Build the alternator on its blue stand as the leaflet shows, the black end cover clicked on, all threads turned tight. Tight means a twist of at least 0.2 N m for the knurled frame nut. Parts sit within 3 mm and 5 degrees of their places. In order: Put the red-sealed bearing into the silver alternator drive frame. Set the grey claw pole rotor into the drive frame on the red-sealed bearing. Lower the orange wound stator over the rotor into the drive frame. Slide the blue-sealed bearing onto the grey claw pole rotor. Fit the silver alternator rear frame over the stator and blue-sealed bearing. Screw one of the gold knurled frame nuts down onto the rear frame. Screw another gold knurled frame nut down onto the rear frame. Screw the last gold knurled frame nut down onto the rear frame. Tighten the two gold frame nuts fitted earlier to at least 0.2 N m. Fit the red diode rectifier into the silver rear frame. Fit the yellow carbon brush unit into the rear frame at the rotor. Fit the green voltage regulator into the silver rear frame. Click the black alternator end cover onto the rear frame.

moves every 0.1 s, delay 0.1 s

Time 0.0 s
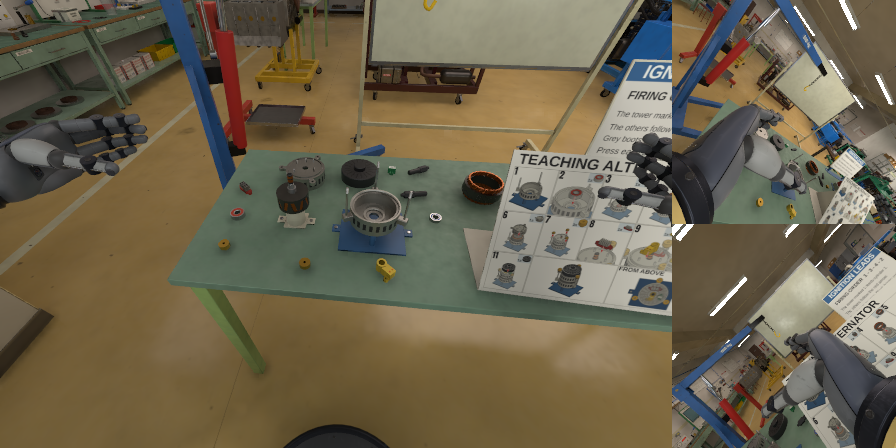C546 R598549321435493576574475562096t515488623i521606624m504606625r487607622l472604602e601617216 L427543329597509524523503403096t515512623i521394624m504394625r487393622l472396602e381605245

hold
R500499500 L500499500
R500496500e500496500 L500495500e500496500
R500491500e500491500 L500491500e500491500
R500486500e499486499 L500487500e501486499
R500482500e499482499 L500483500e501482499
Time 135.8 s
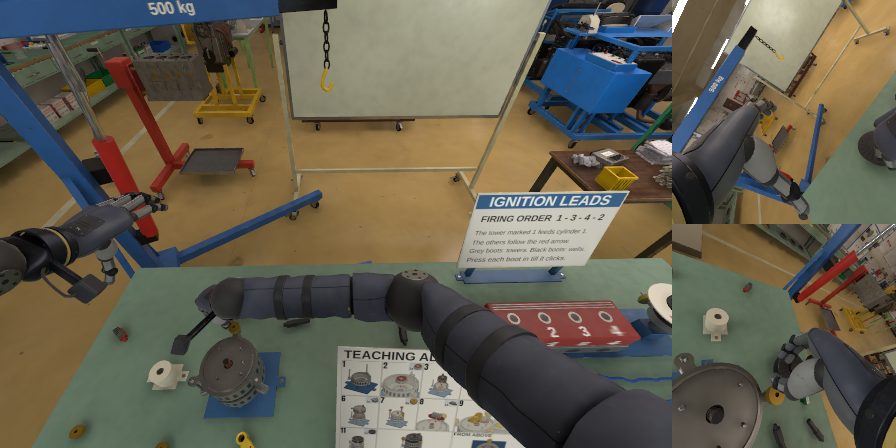C546 R430654318499600500419500559029t519530623i524574626m506574626r490540566l479539560e530595299 L403598332486591538466532412096t515533609i521373610m504373611r487372607l470377586e370592225

R505501507t494487501
R508501506t494487501
R509501505t493486500
R509502503t492484501
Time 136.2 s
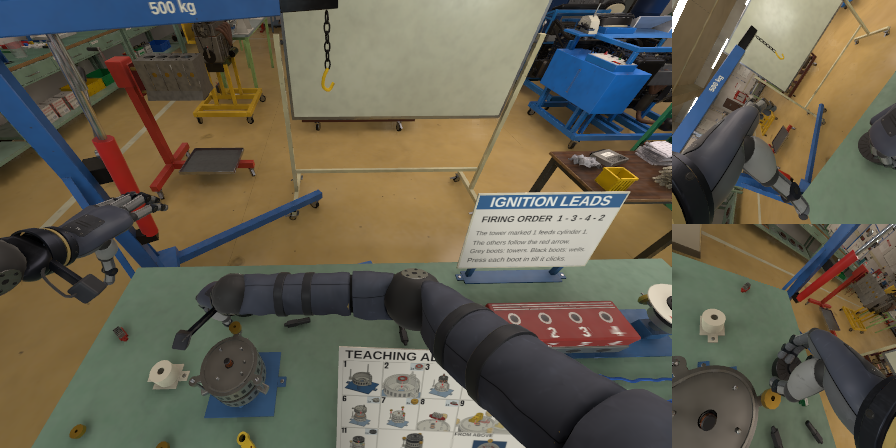C546 R430653319499600500419500559033t519526624i524574626m506574626r490540566l479539560e531595299 L404598332486591538466532412096t515533609i521373610m504373611r487372607l470377586e371592225

R510502502t492483501
R511502500t494481501
R510502498t498481500
R507501495t502486500
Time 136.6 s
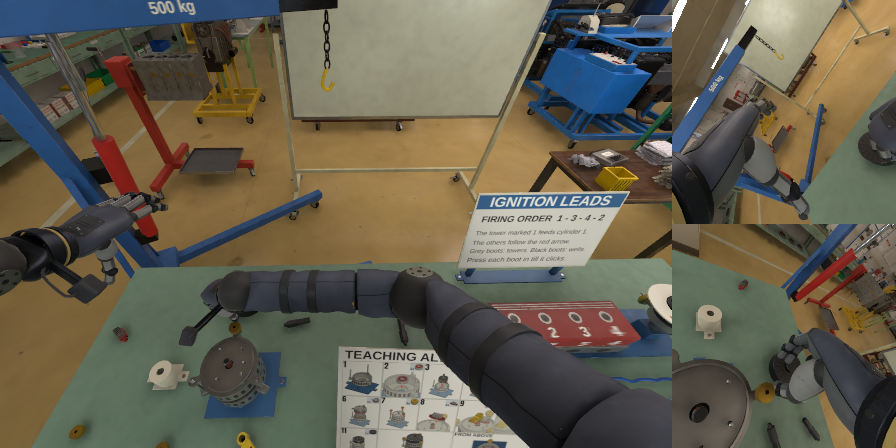C546 R433653321500600500419500559039t509520624i524574626m506574626r490540566l479539560e533595299 L404598331486591538466532412096t515533609i521373610m504373611r487372607l470377586e371592225

R504500495t504495500
R503500495t504502501
R502501496t504510501
R502501495t504512500
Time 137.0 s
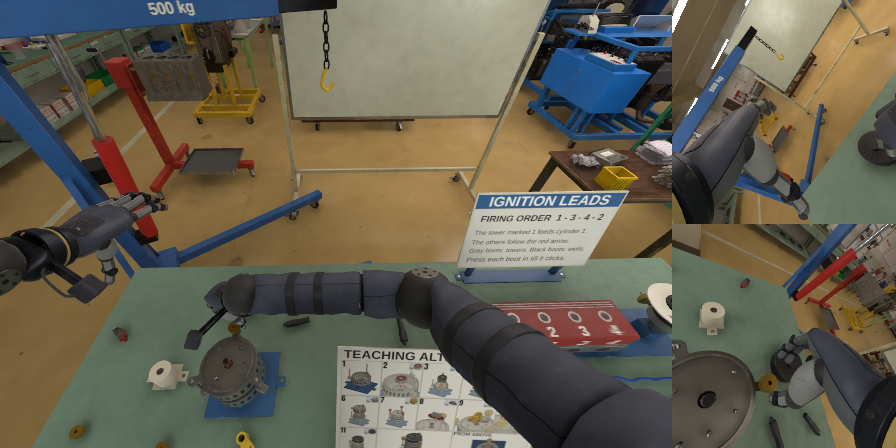C546 R435654320500600500419500559052t511507624i524574626m506574626r490540566l479539560e535596300 L403598332486591538466532412096t515533609i521373610m504373611r487372607l470377586e371592225

R501500494t505513500
R498500494t506512499
R495500494t507511499
R493499493t508510499
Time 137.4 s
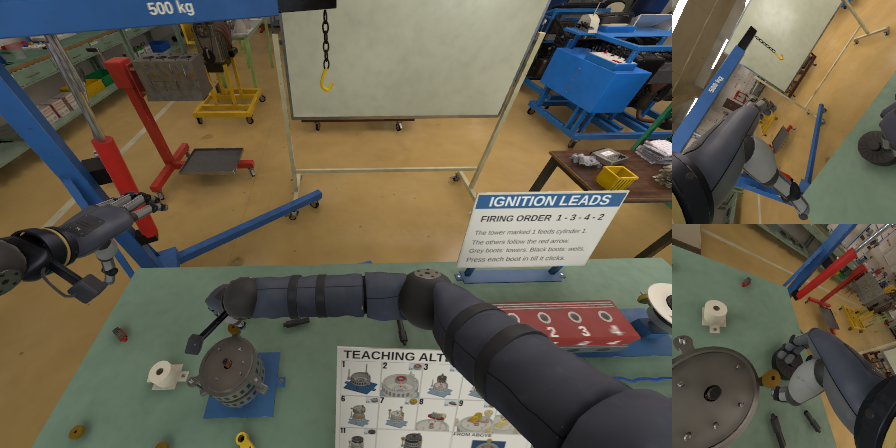C546 R436654318500600500419500559043t511516625i524574626m506574626r490540566l479539560e535596300 L403598331486591538466532412096t515533609i521373610m504373611r487372607l470377586e370592225

R492499493t509510499
R490499494t511511499
R489499495t512513499
R488499496t514516499
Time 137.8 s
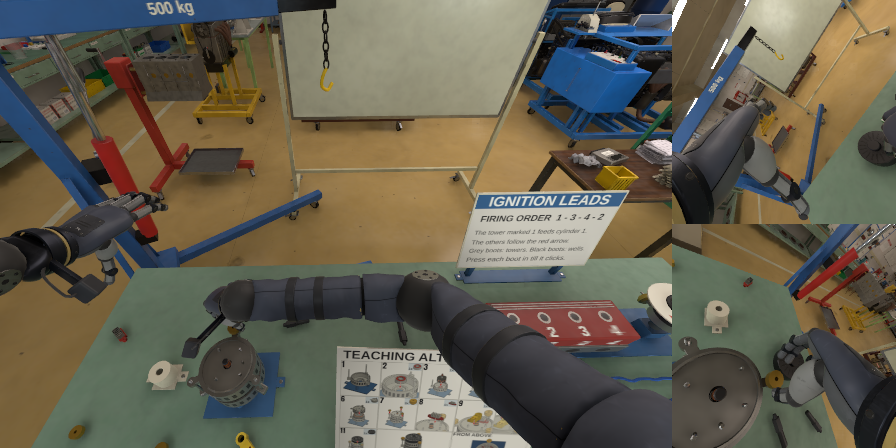C546 R435654317501600500419500559045t509513624i524574626m506574626r490540566l479539560e534597299 L403598331486591538466532412096t515533609i521373610m504373611r487372607l470377586e370592225

R488499498t514519498
R488499502t511523497
R491500506t503522497
R496500507
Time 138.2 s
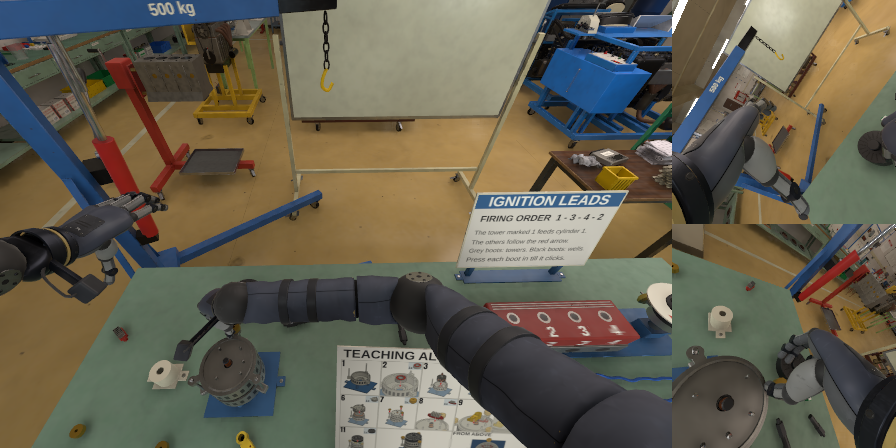C546 R432654316500600500419500559037t525522624i524574626m506574626r490540566l479539560e532597299 L403598332486591539466532412096t515533609i521373610m504373611r487372607l470377586e370592225

R499499506t494497501
R500499505t492489502
R500499504t493488502
R501501505t493488502
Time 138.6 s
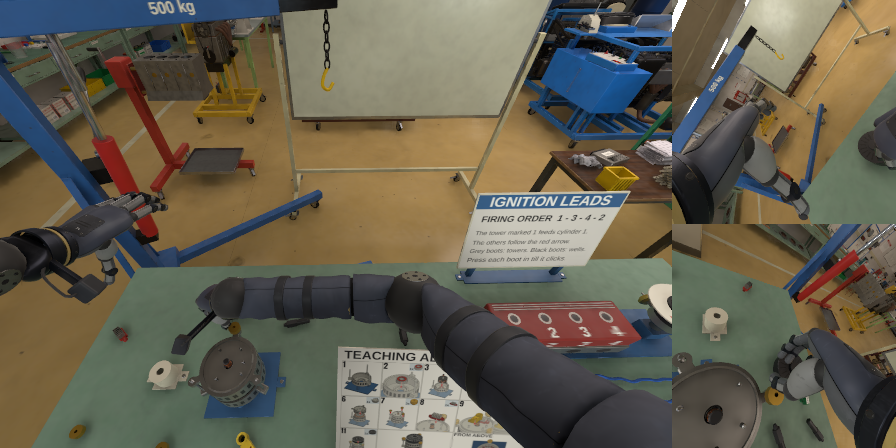C546 R430654318500600500419500559029t521530623i524574626m506574626r490540566l479539560e530596298 L403598331486591538466532412096t515533609i521373610m504373611r487372607l470377586e370592225

R504501506t493488502
R507502506t492488501e504497504
R509502505t491488501
R510502504t490487500
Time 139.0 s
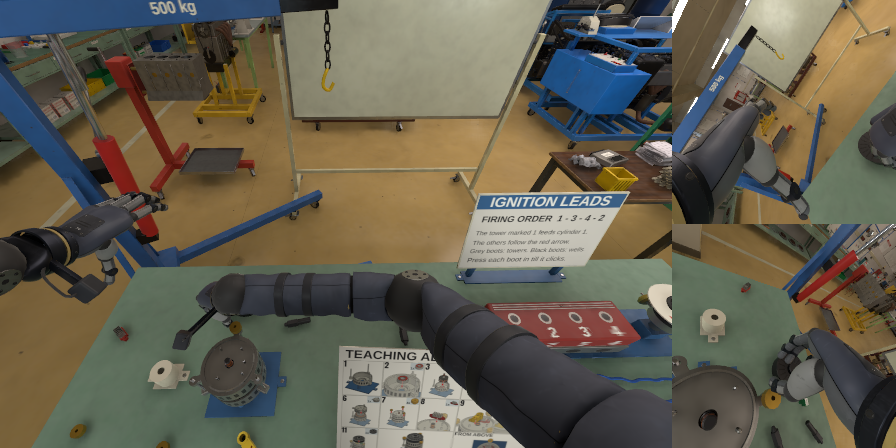C546 R431653320499600500419500559033t520526624i524574626m506574626r490540566l479539560e531595299 L404598332486591538466532412096t515533609i521373610m504373611r487372607l470377586e371592225

R511503503t491485500
R510503500t493483501
R508502497t498484501
R506501495t502488501
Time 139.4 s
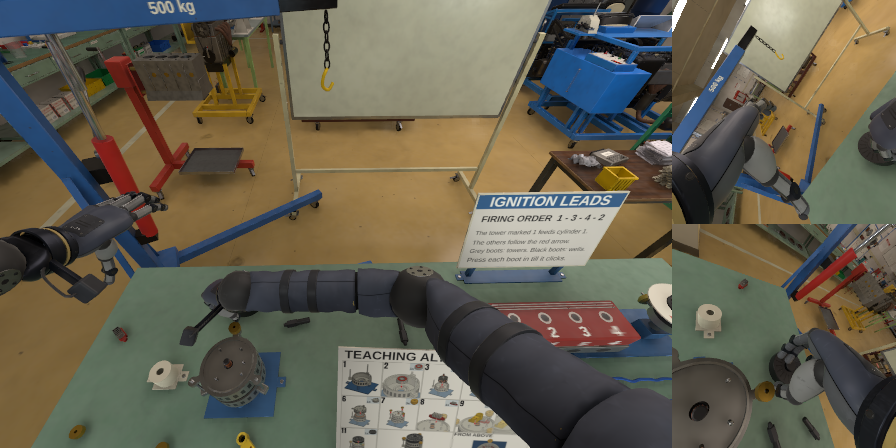C546 R433654321500600500419500559039t508520624i524574626m506574626r490540566l479539560e533595300 L403598331486591538466532412096t515533609i521373610m504373611r487372607l470377586e371592225

R504500496t504496500
R503500496t505500500
R502500495t505504500
R502500495t505506500
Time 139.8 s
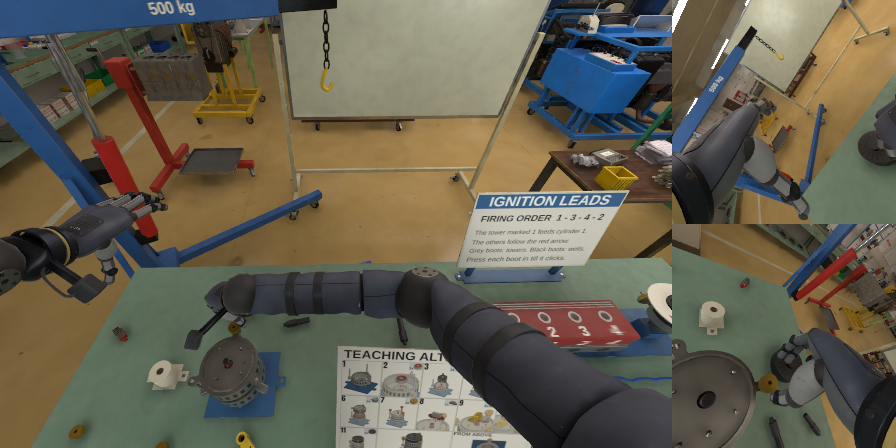C546 R435654320500600500419500559050t510509624i524574626m506574626r490540566l479539560e535595300 L403598332486591538466532412096t515533609i521373610m504373611r487372607l470377586e371592225

R501500494t506507500
R498499493t507507500
R499499492t507507500
R505499489t508508500
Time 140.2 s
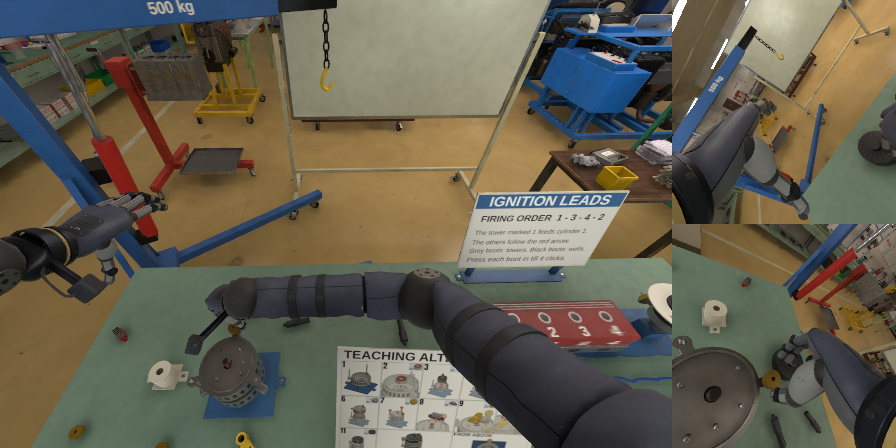C546 R435654318500600500419500559045t511513624i524574626m506574626r490540566l479539560e535596300 L403598331486591538466532412096t515533609i521373610m504373611r487372607l470377586e370592225

R509499488t508509500
R507500492t506508500
Rt499502500
Rt497498500
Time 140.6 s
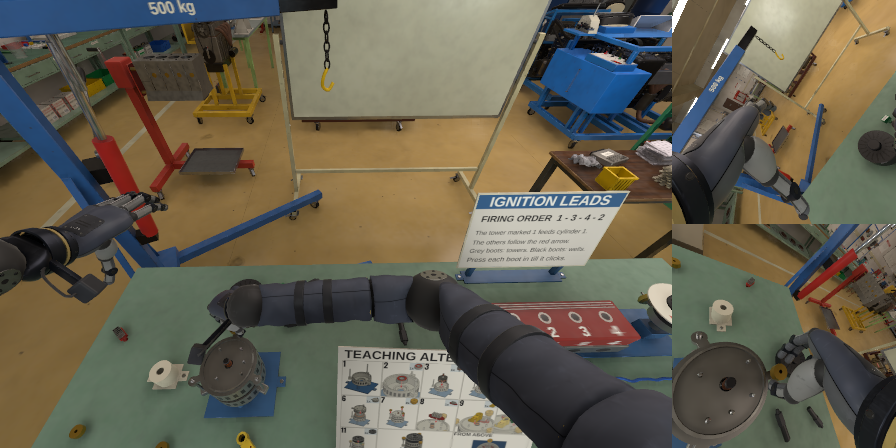C546 R438654314500600500419500559037t519522624i524574626m506574626r490540566l479539560e539598300 L403598332486591538466532412096t515533609i521373610m504373611r487372607l470377586e371592225

Rt496497500
hold
hold
R496499504
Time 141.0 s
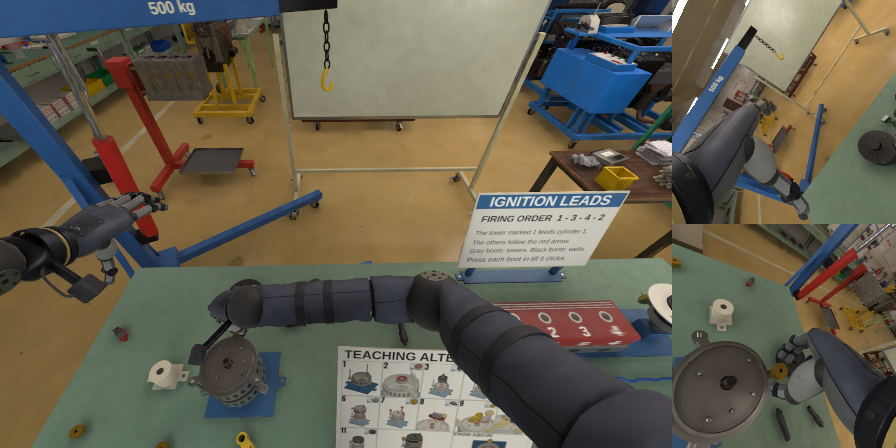C546 R438654314500600500419500559039t515520624i524574626m506574626r490540566l479539560e539598300 L403598331486591538466532412096t515533609i521373610m504373611r487372607l470377586e371592225

R489499509
R487500507
R491500502
R493500499t501509500
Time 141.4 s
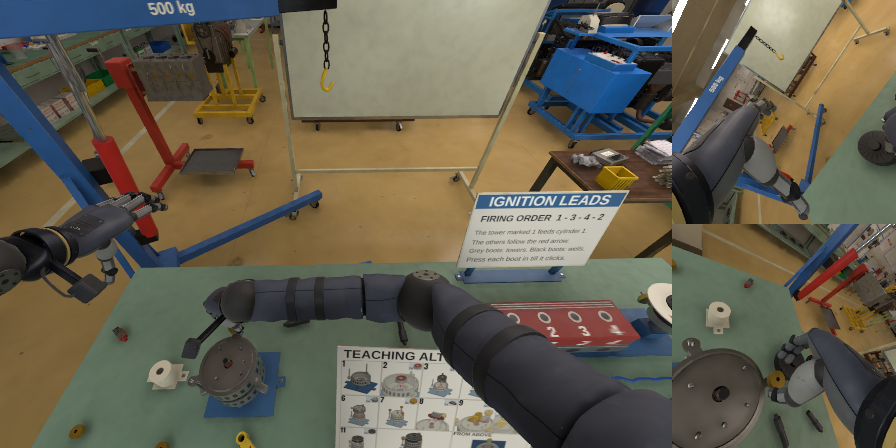C546 R435654316500600500419500559048t514511625i524574626m506574626r490540566l479539560e535597300 L403598332486591538466532412096t515533609i521373610m504373611r487372607l470377586e370592225

R493500499t502512500
R492500500t503515499
R492500500t504518499
R491500501t505521498
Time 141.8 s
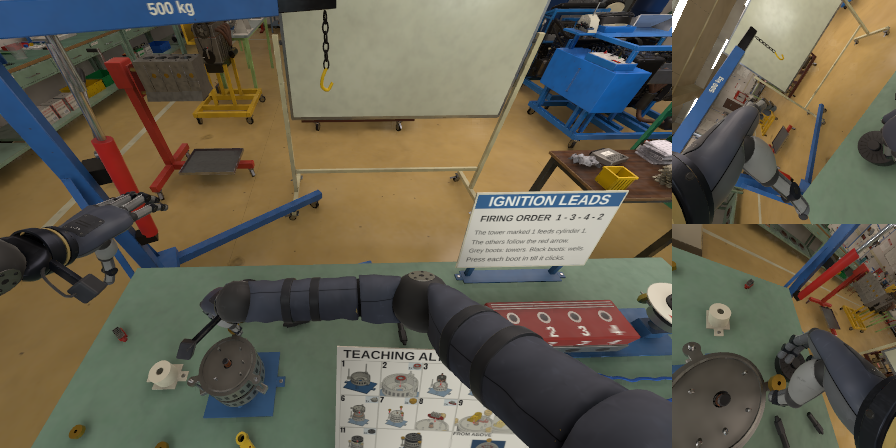C546 R433654316500600500419500559051t512507625i524574626m506574626r490540566l479539560e533597299 L403598332486591538466532412096t515533609i521373610m504373611r487372607l470377586e370592225

R491500503t506524498
R491500506t504527497
R493501509t500528496
R498501510t495516497
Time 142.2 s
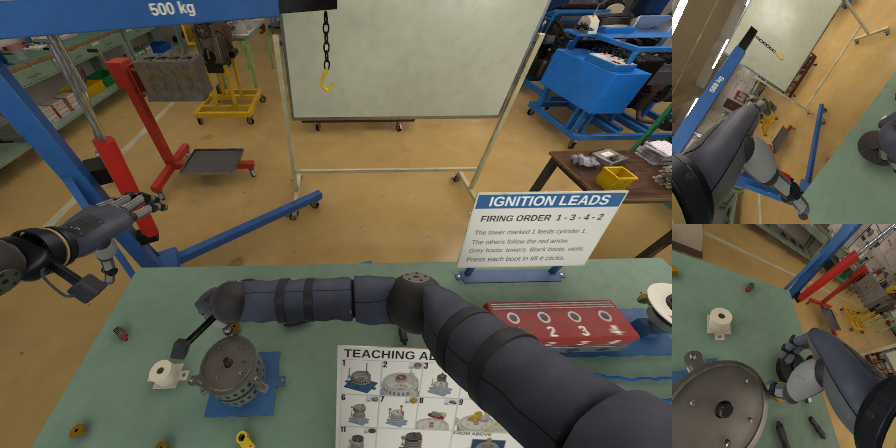C546 R430654317500600500419500559034t522525624i524574626m506574626r490540566l479539560e531596299 L403598332486591539466532412096t515533609i521373610m504373611r487372607l470377586e371592226

R501500507t496500500
R502499504t497488503
R502500503t498487503
R503500503t499489502e502496503
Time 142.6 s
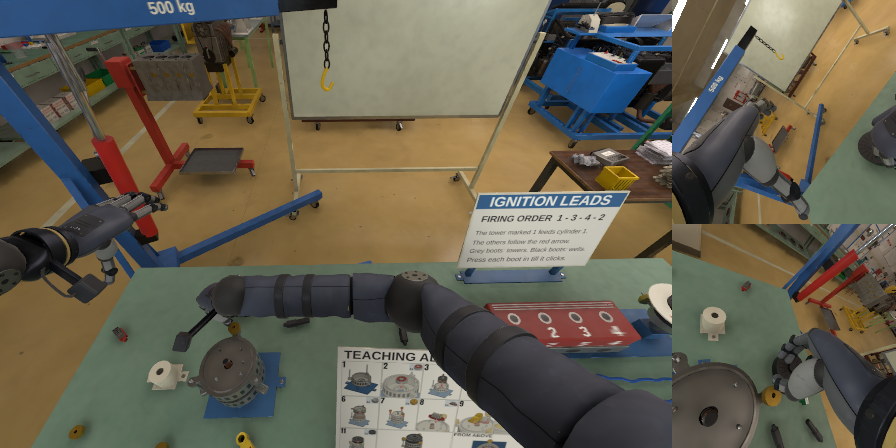C546 R430654319500600500419500559029t516530623i524574626m506574626r490540566l479539560e530596298 L403598331486591538466532412096t515533609i521373610m504373611r487372607l470377586e370592225

R504501504t498488501
R507501503t498487501
R509502502t497487501
R510502501t496485501
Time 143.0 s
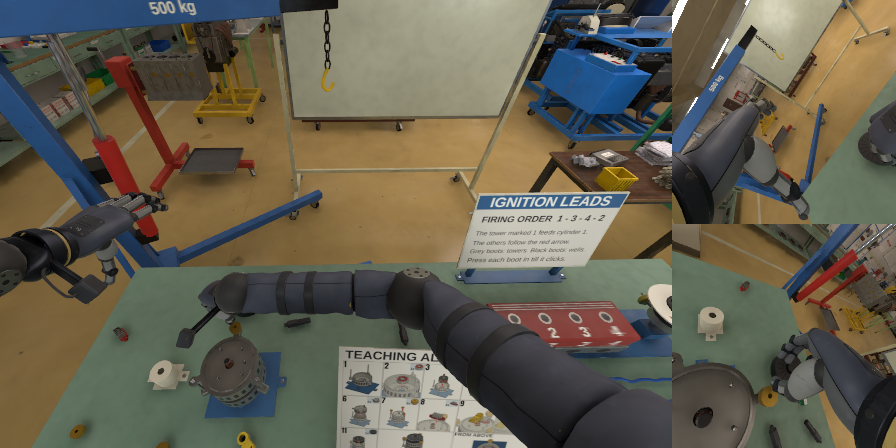C546 R431654320500600500419500559032t517527623i524574626m506574626r490540566l479539560e532595299 L404598331486591538466532412096t515533609i521373610m504373611r487372607l470377586e371592225

R510502499t496483501
R509502496t497481501
R507502494t500482501
R505501493t503486501
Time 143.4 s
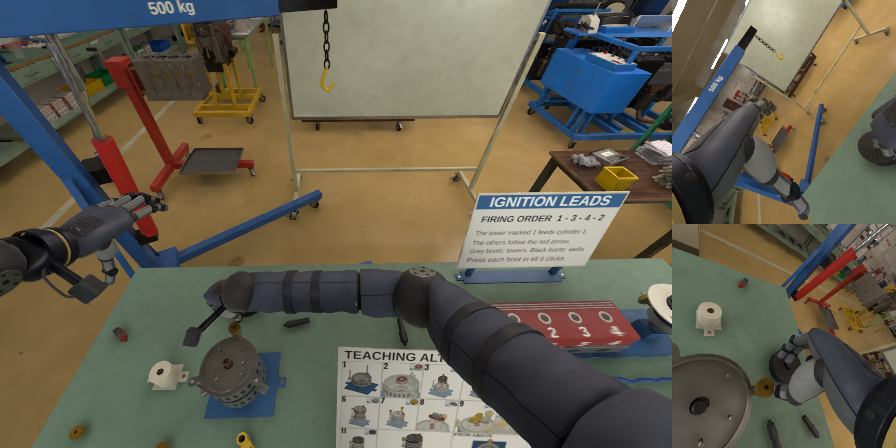C546 R434654321500600500419500559042t510517624i524574626m506574626r490540566l479539560e534595300 L403598331486591538466532412096t515533609i521373610m504373611r487372607l470377586e371592224

R504501494t504493501
R501500494t505499501
R501500495t504504500
R500500494t503507500
